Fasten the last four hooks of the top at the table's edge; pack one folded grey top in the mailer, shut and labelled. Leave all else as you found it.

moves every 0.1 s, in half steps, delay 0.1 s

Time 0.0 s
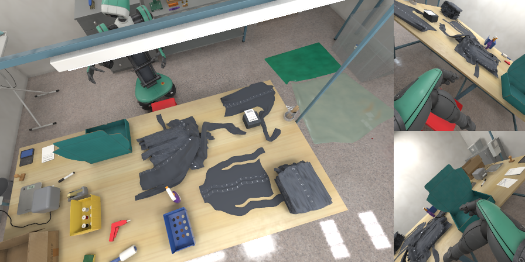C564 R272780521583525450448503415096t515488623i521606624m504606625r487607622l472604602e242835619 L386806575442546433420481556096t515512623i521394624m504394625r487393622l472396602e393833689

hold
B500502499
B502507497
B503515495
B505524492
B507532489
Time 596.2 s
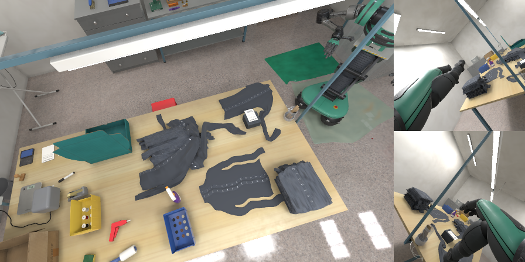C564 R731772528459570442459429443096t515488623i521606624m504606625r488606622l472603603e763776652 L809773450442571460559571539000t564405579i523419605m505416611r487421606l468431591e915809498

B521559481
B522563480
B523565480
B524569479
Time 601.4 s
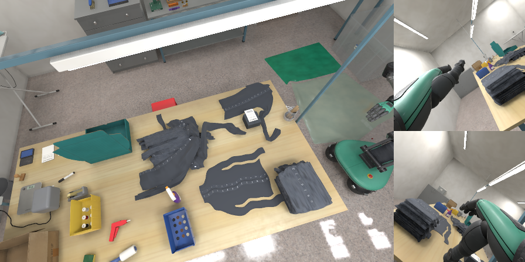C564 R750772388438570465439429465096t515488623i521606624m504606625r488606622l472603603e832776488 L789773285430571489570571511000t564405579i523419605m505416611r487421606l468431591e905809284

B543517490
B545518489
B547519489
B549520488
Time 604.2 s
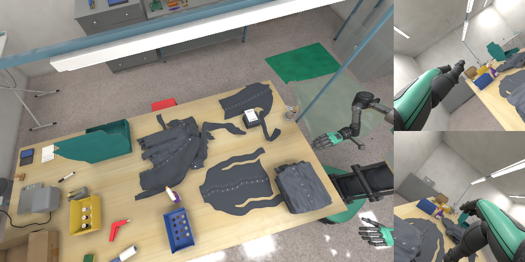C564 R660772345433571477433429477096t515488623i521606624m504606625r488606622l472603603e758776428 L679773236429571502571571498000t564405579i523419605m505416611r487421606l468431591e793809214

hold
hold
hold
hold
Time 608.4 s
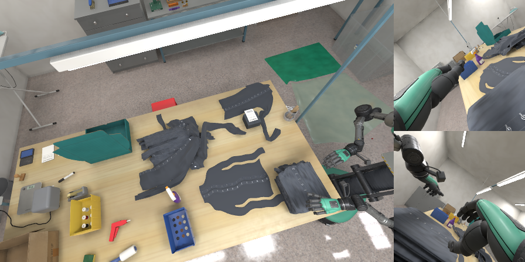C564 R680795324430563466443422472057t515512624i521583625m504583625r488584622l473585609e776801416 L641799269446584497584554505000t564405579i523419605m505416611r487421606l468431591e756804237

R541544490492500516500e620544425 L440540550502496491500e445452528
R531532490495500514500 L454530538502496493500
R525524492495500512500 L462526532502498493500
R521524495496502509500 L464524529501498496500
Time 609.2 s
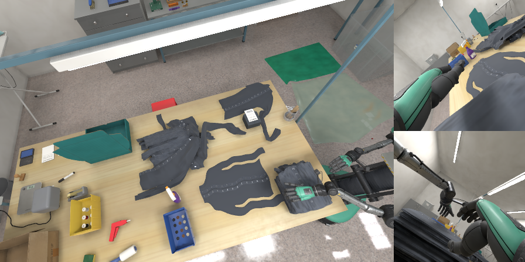C564 R694810318420546460459411479057t515511624i521583625m504583625r488584622l473585609e821811368 L620813287457590495590543510000t564405579i523419605m505416611r487421606l468431591e738788253

R500500500499500502500e502498493 L497502503
R500498500e499502502
Re500502502
hold
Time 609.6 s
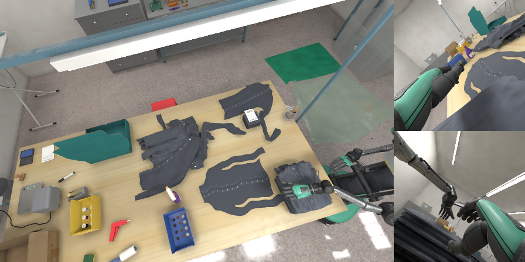C564 R695812318419544460461410480057t515511624i521583625m504583625r488584622l473585609e824810362 L618815289458591495590542510000t564405579i523419605m505416611r487421606l468431591e736786254

hold
hold
hold
Re496502524
Re489506548
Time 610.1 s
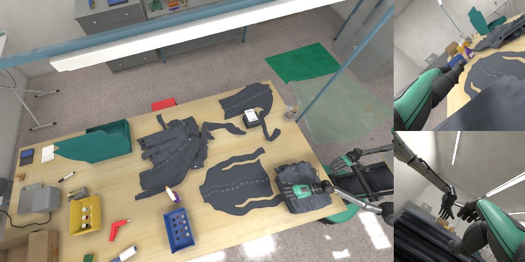C564 R695811318420544460461410480057t515511624i521583625m504583625r488584622l473585609e824810362 L618815289458591495590542510000t564405579i523419605m505416611r487421606l468431591e736786254

Re484508560
Re484506551
R500500498e486504543
Re488502534
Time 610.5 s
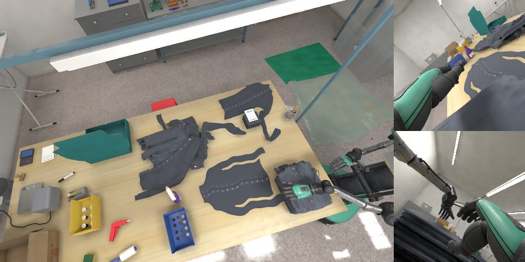C564 R695811318419544460461410480057t515511624i521583625m504583625r488584622l473585609e821811372 L618815289458591495590542510000t564405579i523419605m505416611r487421606l468431591e737786254

R501500498
Re492500525
hold
Re490500525
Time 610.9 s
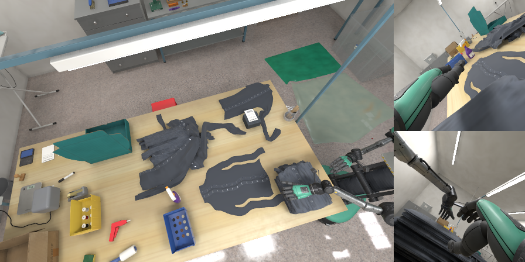C564 R695811318419544460461410480057t515511624i521583625m504583625r488584622l473585609e819812377 L618815289458591495590542510000t564405579i523419605m505416611r487421606l468431591e737786254

hold
Re489500523
hold
R502500500e489500521
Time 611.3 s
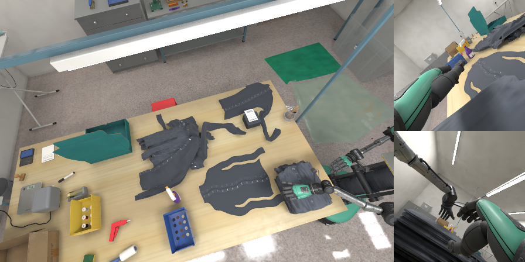C564 R695811318419544460461410480057t515511624i521583625m504583625r488584622l473585609e817812381 L618815289458591495590542510000t564405579i523419605m505416611r487421606l468431591e737786254

R502500500500500498500e491500521
Re489500521 L500500500
R501502498499500502500 L500512500
R503508497497502505500 L500530500e499496496
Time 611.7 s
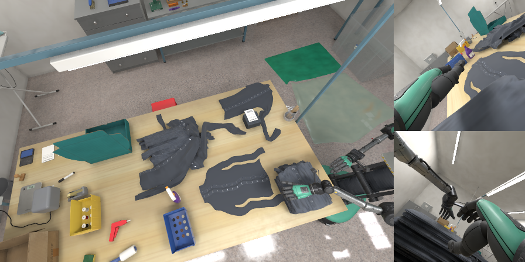C564 R695812318420544460460410480057t515511624i521583625m504583625r488584622l473585609e815812385 L618815289458591495590542510000t564405579i523419605m505416611r487421606l468431591e737786254

R505512497498502507500 L500546500e499498496
R505514495496502507500 L500546498e498496499
R505516495496502509500 L511540503e502506493
R505516495496504509500 L520528507e508512484
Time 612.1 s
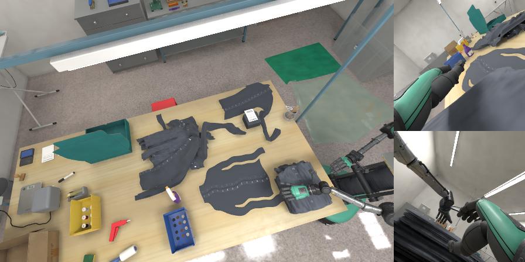C564 R696814317417540460464408483057t515511624i521583625m504583625r488584622l473585609e814812387 L618823289458591495590542510000t564405579i523419605m505416611r487421606l468431591e736786254

R507516496498504509500 L535518508
R507514494496504507500 L541508508
R507514494496502507500 L546500511
R507516494496502507500 L548500513
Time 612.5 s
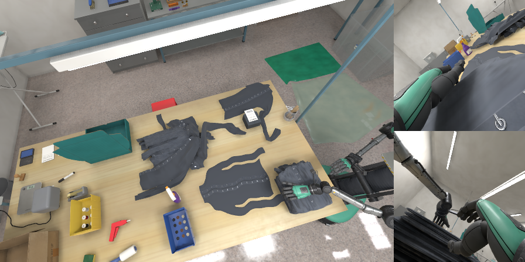C564 R697816317415535461469406485057t515511624i521583625m504583625r488584622l473585609e814812386 L623827290458590495590543510000t564405579i523419605m505416611r487421606l468431591e739790250

R507516494496502509500 L548500511
R505514495496504509500 L546500513l500501500
R505514495498504507500 L546500511
R505512497498502507500 L544500512m500502500l500501499
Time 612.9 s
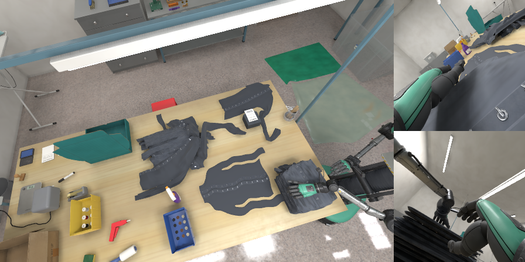C564 R698819316412528462474404489057t515511624i521583625m504583625r488584622l473585609e812813386 L632827292458590495590543510000t564405579i523419605m505415611r487421606l468431591e744795245

R503508497 L531500507
R502504500 L515500504m501503500
L504500501l500501500
hold
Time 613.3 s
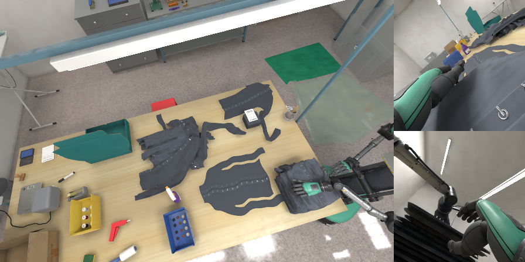C564 R699821315410524463478403491057t515511624i521583625m504583625r488584622l473585609e811813385 L639827294458590495590543510000t564405579i523419605m505414611r487421606l468432591e747798243

Lm500503500l500500501
hold
R499498494499504502500t500506500i500495500m500495500r500495500l500495500 Lm500503499
R494494483497508505500
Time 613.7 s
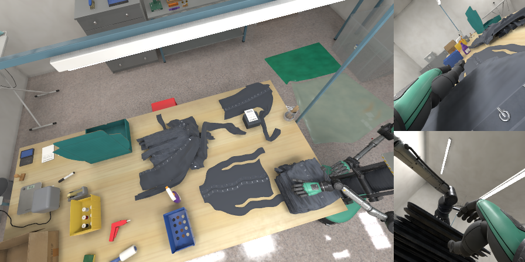C564 R699821315410524463478403490057t515511624i521583625m504583625r488584622l473585609e812813385 L640827294458591495590542510000t564405579i523419605m505416611r487421606l468432591e747798243

R489492474496512509500i500495500m500495500r500495500l500495500
R489490470496512509500t500501500i500499500m500499500r500496500l500496500e486516458
R490494476498510507500t501510499i500495499m500497499e485512471
R495496487t500501500i500498500m500498500
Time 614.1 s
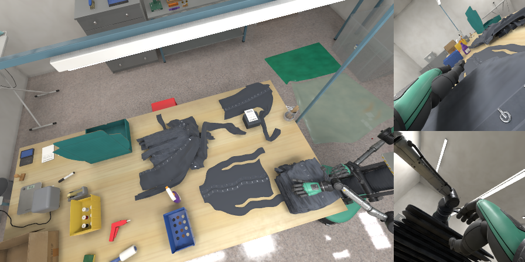C564 R697819310407519469482402494046t515516624i521578625m504578625r488577622l473578609e811816378 L640827294458591495590542510000t564405579i523419605m505416611r487421606l468432591e747798243

Rt500505500i500497500m500498500
Rt501514497i500492499m500495499
Rt500498500i500500501m500499500 Lm499501500
Ri500502501
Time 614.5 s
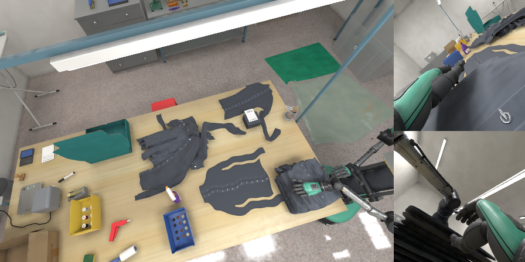C564 R696819309406518470483402495030t516527623i521571625m504573625r488576622l473577609e809816376 L640827294458591495590542510000t564405579i523419605m505417611r487421606l468432591e747798243

R496500499m500502501
R491500498e485504506
R487500497e480506509
R487500497e480506509 Lm500501501
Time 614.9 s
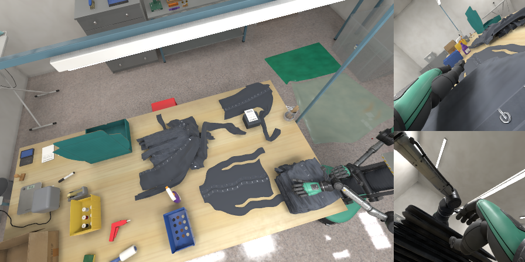C564 R696819309406518470483402495041t515519624i521575626m504575625r488576622l473577609e808817376 L640827294458591495590542510000t564405579i523419605m504417611r487421606l468432591e747798243

R489500497 Lm501500501
R489498497
R487498497t500501501
R485498497
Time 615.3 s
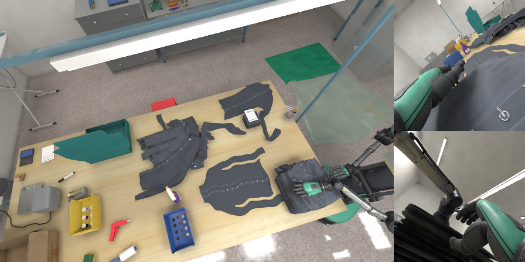C564 R693819309406518470483402495042t515518624i521575626m504575625r488576622l473577609e805818377 L640827294458591495590543510000t564405579i523419605m505415612r487421606l468432591e747798243

R500500500 L500500500m500502499
Lm500504498l500500499
Li500501500
Lm500504498
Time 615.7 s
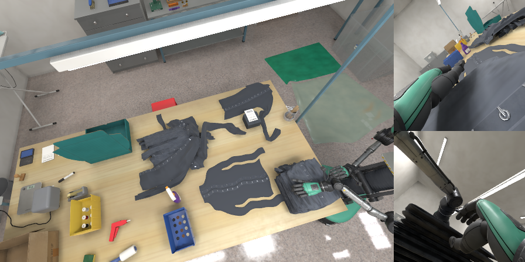C564 R693820308406518470483402495041t515519625i521575626m504575625r488576622l473577609e805818377 L639827294458591495590542510000t564405579i523419605m505414612r487421606l468432591e747798243

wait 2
R504502501500500502500 Lm500504499
R507506502e493500514 Lm500504499
R507506502
hold
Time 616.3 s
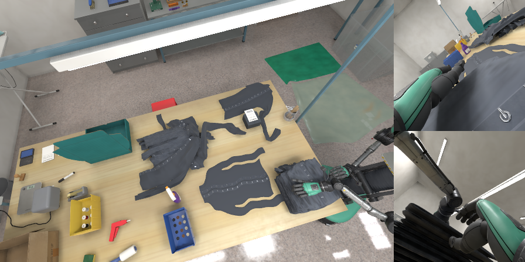C564 R694820309406517470483402494041t515519625i521575626m504575625r488576622l473577609e805818378 L639827294458591495590542510000t564405579i523420605m505416611r487421606l468432591e747798243

hold
hold
R500500500
R496500499
R491500498e483504506
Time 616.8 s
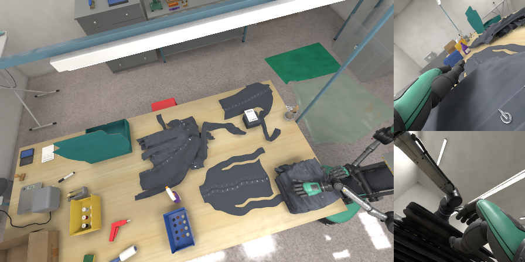C564 R694820309406517470484402494041t515519625i521575626m504575625r488576622l473577609e804818379 L639827294458591495590542510000t564405579i523420605m505417611r487421606l468432591e747799243

R489500497e478504510
R487500497e479504507
R487498497t500500499 Lm500503499
R502500500 L500500500
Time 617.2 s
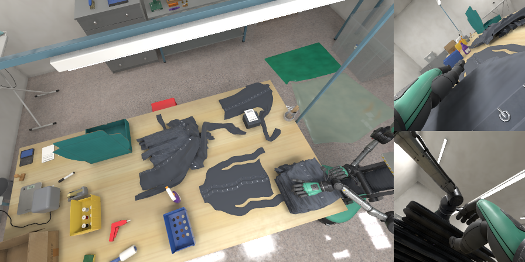C564 R693820309406518470483402494041t515519625i521575626m504575625r488576622l473577609e802818380 L639827294458591495590542510000t564405579i523420605m505415611r487421606l468432591e747798243

hold
R504500501 Lm500504499
hold
Rt500500501
hold
R500500502 L500494500
R499504506 L498476499
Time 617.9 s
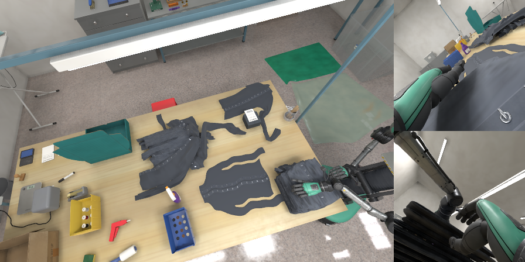C564 R693820309406517470484402494042t515518624i521575626m504575625r488576622l473577609e802818380 L639827294458591495590542510000t564405579i523420605m505416611r487421606l468432591e747798243

R498508511498498500500t499501500 L497454497m501503500
R493514514 L503442489m500500501
R489514513 L511444479m500498501
R483510504500498500500 L524452465m500497500
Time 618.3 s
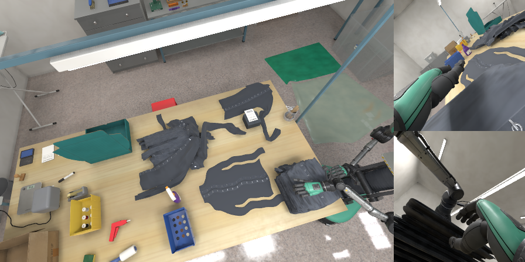C564 R693822310406517469484401495041t515518625i521575626m504575625r488576622l473577609e801818382 L639820293458591495590542510000t564405579i523420605m505419611r487421606l468432591e746797242

R480504495t501500500 L534462455m500498500
R482500492 L541470449
R484500494 L541472449e526500444
R489500497 L541470449e526496444
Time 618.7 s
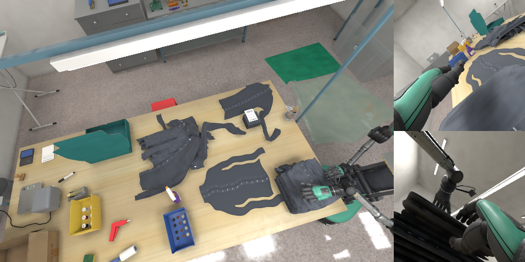C564 R689823310407517469484401495041t515519625i521575626m504575625r488576622l473577609e798819381 L645811285458591495590543510000t564405579i523420605m505416611r487421606l468432591e750798233

R489500497 L542470451e526494446
R489500497 L540472453
R489500497 L535474457
R491500496 L527480467
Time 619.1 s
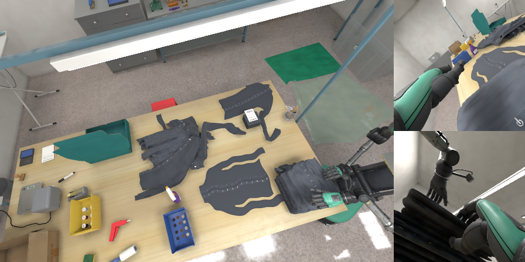C564 R686824310407517469484401495041t515519625i521575626m504575625r488576622l473577609e796819380 L653806275458590496590543510000t564405579i523420605m505416611r487421606l468432591e755797223

R491500496 L521486474
R489500497 L516488480
R489500497 L513490485
L508494490
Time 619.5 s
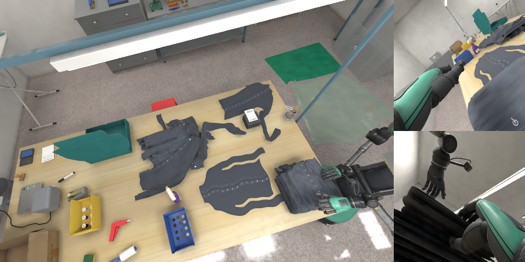C564 R684824309407517469484401495042t515518625i521575626m504575625r488576622l473577609e794820379 L658802269458591495590542510000t564405579i523420605m505416611r487421606l468432591e759796217

hold
hold
hold
Ri500495500m500496500r500496500l500497500
Ri500493500m500495500r500494500l500495500
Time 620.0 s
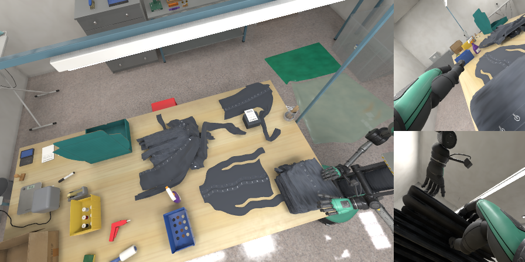C564 R684824309407517469484401495042t515518625i521575626m504575625r488576622l473577609e794820379 L659802268458591495590542510000t564405579i523420605m505416611r487421606l468432591e760796216

Ri500493500m500495500l500495500
Ri500493500m500495500r500494500l500495500
Ri500498500m500495500r500494500l500495500
Ri500499499m500495500r500494500l500495500
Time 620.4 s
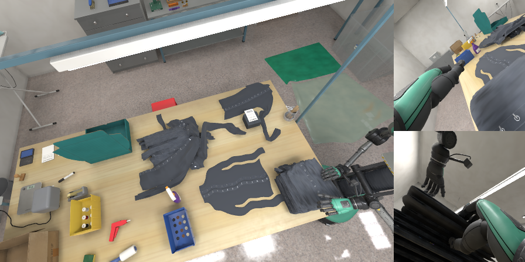C564 R684824309407517469484401495036t515517625i521568626m504569626r488569622l472571609e794820379 L659802268458591495590542510000t564405579i523420605m505416611r487421606l468432591e760796216

Rt500507499i500494498m500499499r500493500l500493500
Rt501520496i500487497m500497498r500497499l500494500
R500500500t503534490i499481495m500493497r500495498
Rt504543484i499477492m500490496r500492497
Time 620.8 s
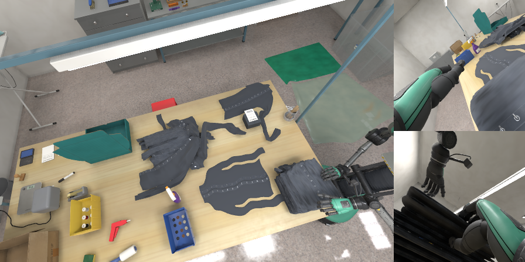C564 R683824309407517469484401495033t515519624i521565626m504567625r488566622l472564609e793820379 L659802268458591495590542510000t564405579i523420605m505416611r487421606l468432591e760796216

Rt504541485r500493498l501497499
Rt504537485i499475490m501489496
Rt504538484i499474490m501488496l500498500
Rt504539483i499474490m501488497l500499500
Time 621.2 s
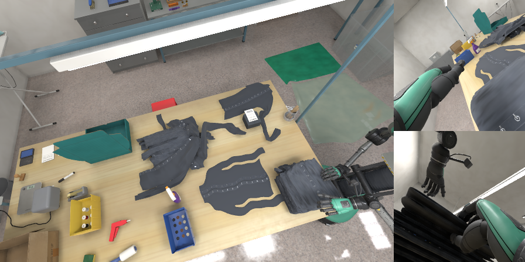C564 R684824309407517469484402495023t516525624i521563625m504563624r487563622l473562609e794820379 L659802268458591495590542510000t564405579i523420605m505416611r487421606l468432591e760796216

Rt503541482m500489497
Rl500499500
hold
Rt506541482
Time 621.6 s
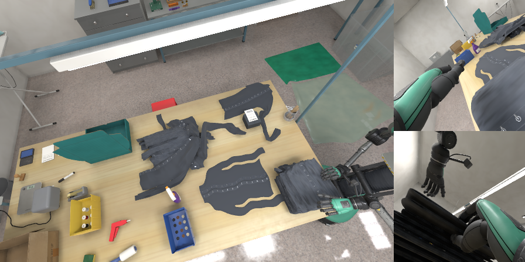C564 R684824308407517469484401495022t514525624i517561625m504562625r487562621l473561609e793820379 L659802268458591495590542510000t564405579i523420605m505416611r487421606l468432591e760796216

Rl500499500
hold
Ri503476491l500499500
Rl500499500
Rt506541481
Ri503476490l500498500
hold
Rl499498500
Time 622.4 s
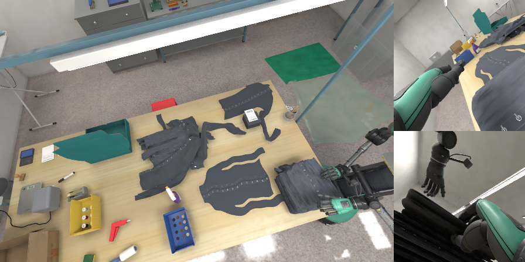C564 R683824309407517469484401495022t514525624i517561626m504561625r487562621l472560609e793820379 L659802268458591495590542510000t564405579i523420605m505416611r487421606l468432591e760796216

Ri498477490
Rl498498500
Rr500498500l499497499
Rt505542481
hold
Rr501497499
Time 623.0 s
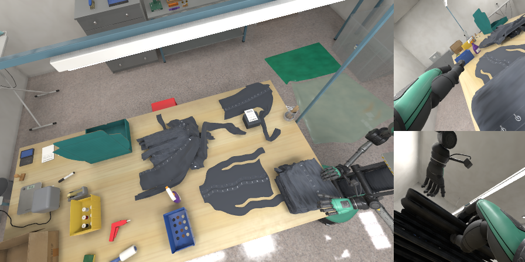C564 R683824308407517469484401495022t515525624i520561626m504561625r487562621l472559609e793820379 L659802268458591495590542510000t564405579i523420605m505416611r487421606l468432591e760796216

Rl500498500
hold
Rm500491497
Rl500497499
hold
Rm501491496
hold
Rt505542481r500498500
hold
hold
Rr500497499l500498500
hold
hold
Rl500497499
hold
hold
hold
Rt505542481
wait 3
Rr500498500
hold
hold
Rr500497499
hold
hold
R502496501
R507492502
R509490504
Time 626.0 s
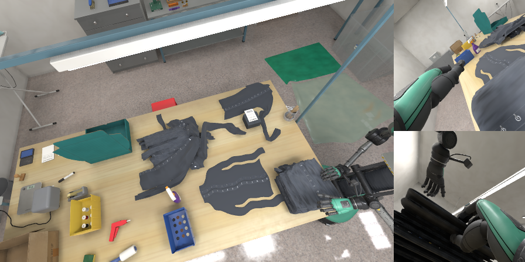C564 R683824309407517469484401495022t515524624i520561626m504561625r487561622l472559609e794820379 L659802268458591495590542510000t564405579i523420605m505416611r487421606l468432591e760796216

R509488504m500492497
R507486502
R505484503
R504484501
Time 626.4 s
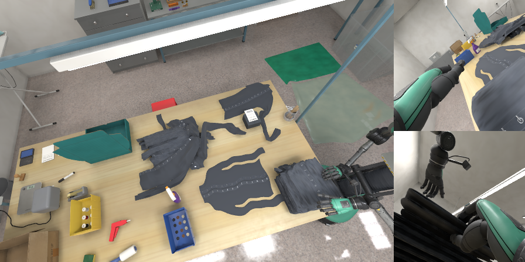C564 R685822309407518469483402495022t515524624i520560626m504561625r487561622l472559609e795820380 L659802268458591495590542510000t564405579i523420605m505416611r487421606l468432591e760796216

R502484501500500500500
R502484500
R502484501
R502484500
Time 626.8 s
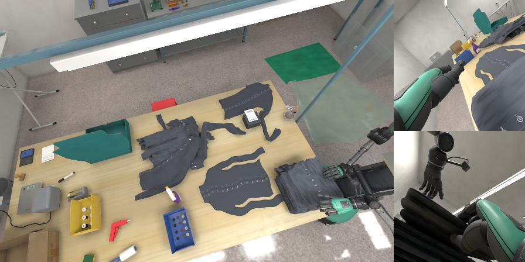C564 R685819309407519469482402494022t515524625i520560626m504561625r487561622l472559609e797819380 L659802268458591495590542510000t564405579i523420605m505416611r487421606l468432591e760796216

R500484500
R500486500r500498500
R500492502500500500500
hold
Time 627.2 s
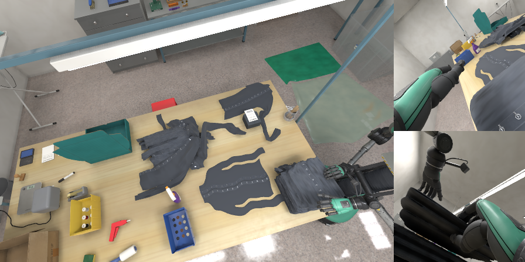C564 R685817309407519469482402494022t515524625i520560626m504561625r487561622l472559609e797819379 L659802268458591495590542510000t564405579i523420605m505416611r487421606l468432591e760796216

Rr501497499
R502498500
hold
hold
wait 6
